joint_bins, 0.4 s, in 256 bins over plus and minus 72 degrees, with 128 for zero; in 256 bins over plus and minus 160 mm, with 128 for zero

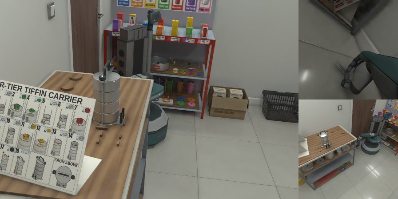R joints 96 87 90 -39 -4, 15 -516 8, -5 -6 -100, -6 -100 7, 1, tips 18 32 106, 19 53 108, 6 43 65. Torso joints 101. Base. Camera 1590 -1947 1620, -54 71 -45, 78 63 6

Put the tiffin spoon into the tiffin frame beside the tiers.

128 126 131 128 128 0 128 128 128 128 128 128 128 128 128 128 128 128 128
